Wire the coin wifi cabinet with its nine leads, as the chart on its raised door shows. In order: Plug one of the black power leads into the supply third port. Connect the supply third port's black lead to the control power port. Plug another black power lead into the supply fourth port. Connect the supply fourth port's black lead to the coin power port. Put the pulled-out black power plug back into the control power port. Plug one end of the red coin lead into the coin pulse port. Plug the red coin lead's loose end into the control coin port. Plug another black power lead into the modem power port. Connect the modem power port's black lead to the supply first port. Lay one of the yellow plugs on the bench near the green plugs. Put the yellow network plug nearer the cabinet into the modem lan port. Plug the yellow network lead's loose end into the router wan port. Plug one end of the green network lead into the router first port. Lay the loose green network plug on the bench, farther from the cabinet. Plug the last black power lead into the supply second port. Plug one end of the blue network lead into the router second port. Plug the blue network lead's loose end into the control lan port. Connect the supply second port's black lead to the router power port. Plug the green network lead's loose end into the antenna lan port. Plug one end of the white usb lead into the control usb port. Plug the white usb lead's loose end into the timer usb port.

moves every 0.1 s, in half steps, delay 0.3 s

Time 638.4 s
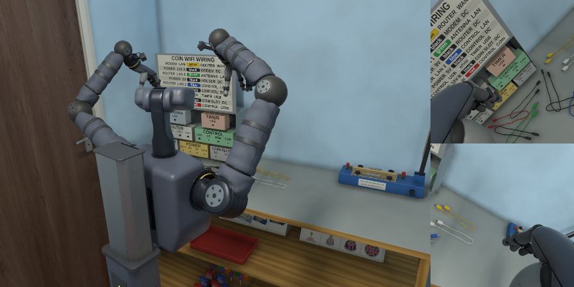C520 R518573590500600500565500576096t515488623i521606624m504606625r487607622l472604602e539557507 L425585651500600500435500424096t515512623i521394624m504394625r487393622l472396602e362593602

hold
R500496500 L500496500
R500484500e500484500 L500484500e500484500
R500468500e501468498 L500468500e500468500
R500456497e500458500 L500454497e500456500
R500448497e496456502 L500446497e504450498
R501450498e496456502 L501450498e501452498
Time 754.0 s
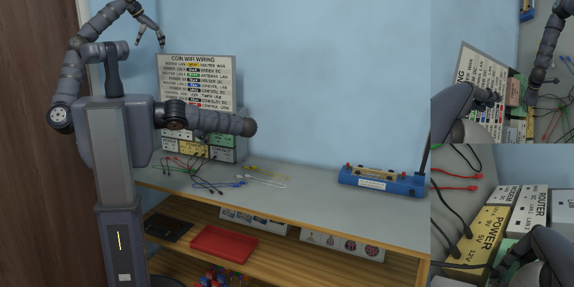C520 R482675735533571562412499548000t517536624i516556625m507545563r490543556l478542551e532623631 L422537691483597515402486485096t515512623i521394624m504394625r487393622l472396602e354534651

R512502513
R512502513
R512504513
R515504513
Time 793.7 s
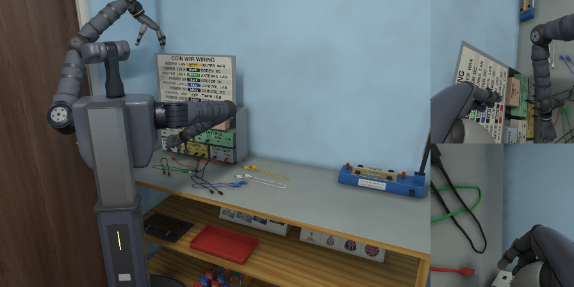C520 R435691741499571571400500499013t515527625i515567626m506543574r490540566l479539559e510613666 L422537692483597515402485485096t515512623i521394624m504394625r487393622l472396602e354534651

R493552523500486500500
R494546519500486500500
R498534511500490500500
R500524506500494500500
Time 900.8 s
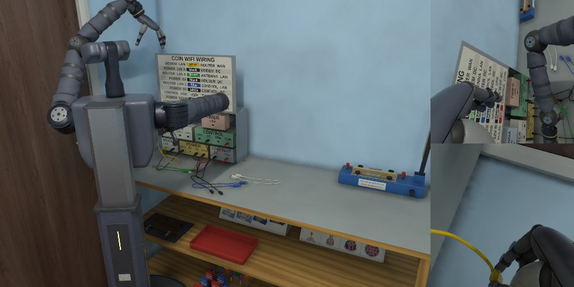C520 R409667745485547587402507479003t516534624i517559626m507545562r490543556l478542551e500604675 L422537692483597515402485485096t515512623i521394624m504394625r487393622l472396602e354533651

R494502540486536507500t503524490i504476489
R494504540485536505500t503527488i505473487
R496504541485536505500
R499506541485536505500t504523491i501475489
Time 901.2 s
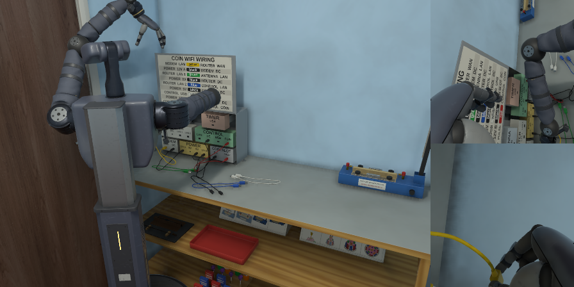C520 R408668754505555583400500506003t516534624i517559626m507545562r490543556l478542551e490599681 L422537692483597515402485485096t515512623i521394624m504394625r487393622l472396602e354533651

R503510540485536505500t506525489i503473487
R504512538486534504500
R508516536488530505500t506526489
R511516533489524504500e471518506
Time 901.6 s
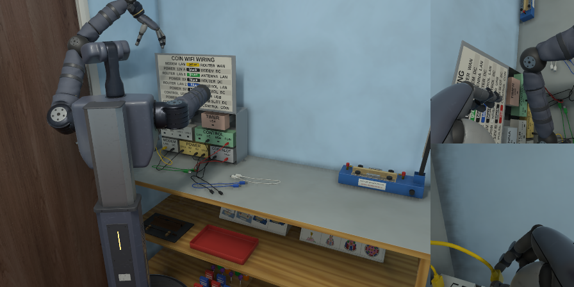C520 R409670763524565572405499533002t514535624i517559626m507545562r490543556l478542551e478596685 L422537692483597515402485485096t515512623i521394624m504394625r487393622l472396602e354533651

R510514522493514502500t505523491i503476489
R508510512t504515495i502484494
Rt503511497i501487496
R502502501i500487495
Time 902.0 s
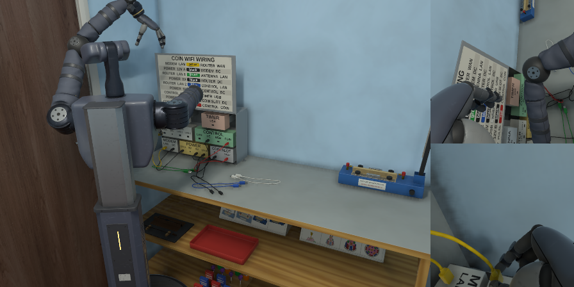C520 R411674769534571561413500549002t516535624i517559626m507545562r490543556l478542551e471598686 L422537692483597515402485485096t515512623i521394624m504394625r487393622l472396602e354533651

hold
hold
hold
Ri502489496
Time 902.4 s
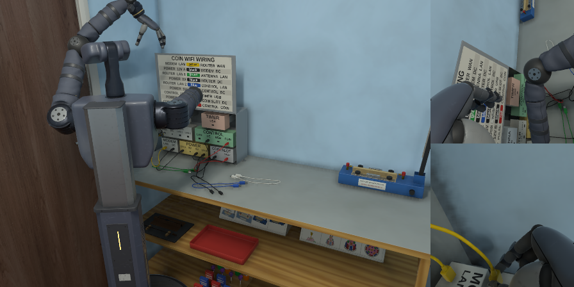C520 R411675770534571562413500549004t517533624i516559625m507545562r490543556l478542551e470599686 L422537692483597515402485485096t515512623i521394624m504394625r487393622l472396602e354533651

R500498503
R499498507501502498500t500513495
R499498513e498512499
R501500511e504518498
R505500510
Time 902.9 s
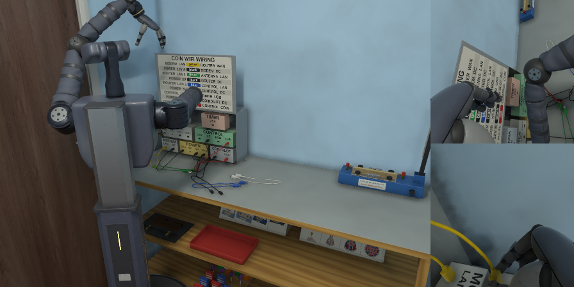C520 R411674770535571562413500549004t517533624i516559625m507545562r490543556l478542551e470599686 L422537692483597515402485485096t515512623i521394624m504394625r487393622l472396602e354533651

R503500505
R499500504
R496498505e497506500
R497500503e504512498
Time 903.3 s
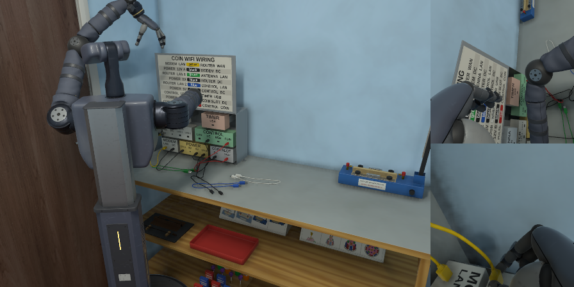C520 R412675772535570562413500549004t517534624i516559625m507545562r490543556l478542551e470601686 L422537692483597515402485485096t515512623i521394624m504394625r487393622l472396602e354534651

R503504500t499512497i502487496e511514496
R508502497e513508498
R511498496e513500498
R508496499t500513496i502485495e510498498
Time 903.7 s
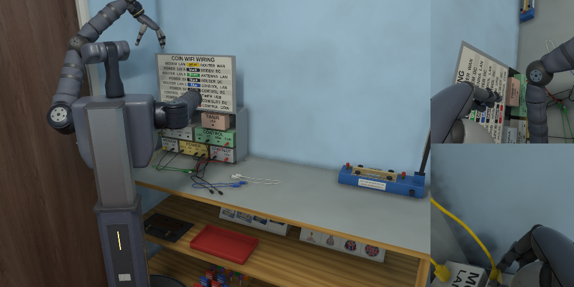C520 R411675773535570562413500550003t517534624i516560625m507545562r490543556l478542551e470604686 L422537692483597515402486485096t515512623i521394624m504394625r487393622l472396602e354534651

R505496504t501516494i503483493
R502498507t501519493i503480492
R505500507t502522492i504478491
R506502505t502524490i505476489
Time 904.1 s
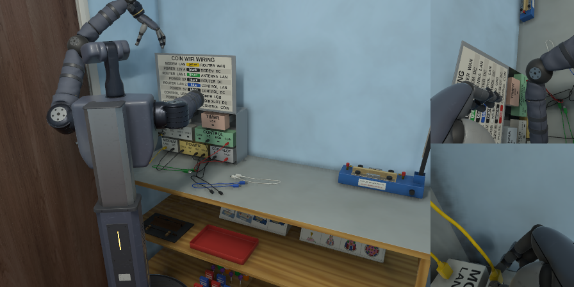C520 R412674772535570562413500549003t516534624i516559626m507545562r490543556l478542551e472604686 L422537692483597515402485485096t515512623i521394624m504394625r487393622l472396602e354534651

Rt502527489i505473488
Ri503473487
hold
hold
